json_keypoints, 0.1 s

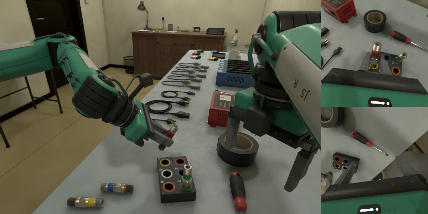R 650 -242 172, 0 0 -100, 0 -100 0, 110. L 598 -30 115, 73 -20 -66, -36 -93 -11, 24. Camera 351 -380 424, 49 74 -46, 84 -55 0
{"right": {"points": [650.0, -241.9, 292.4, 649.8, -176.8, 172.4, 649.8, -306.8, 172.4]}, "left": {"points": [510.5, -6.1, 193.9, 589.6, -50.5, 112.4, 605.5, -9.5, 117.4]}}

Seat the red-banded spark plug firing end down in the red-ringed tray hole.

{"right": {"points": [649.7, -242.1, 292.4, 649.7, -177.1, 172.4, 649.6, -307.1, 172.4]}, "left": {"points": [509.9, -11.5, 175.4, 605.9, -46.4, 111.5, 611.9, -27.5, 113.3]}}
